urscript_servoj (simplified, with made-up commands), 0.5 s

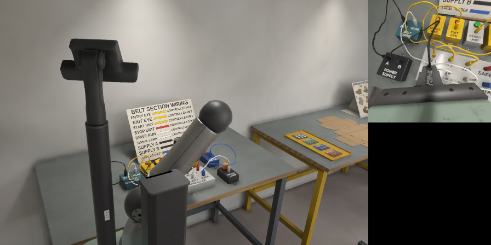R joints -59 -34 -112 135 9 23 -87, 323 -264 104, 55 20 -81, 34 -94 0, 12. Torso joints 515. Base. Camera -748 308 882, 80 -46 -39, -49 -87 3
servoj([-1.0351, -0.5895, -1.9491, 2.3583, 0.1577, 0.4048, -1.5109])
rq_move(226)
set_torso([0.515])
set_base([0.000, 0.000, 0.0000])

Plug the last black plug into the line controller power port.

servoj([-1.0613, -0.6059, -1.9769, 2.3621, 0.1435, 0.3821, -1.5101])
rq_move(255)
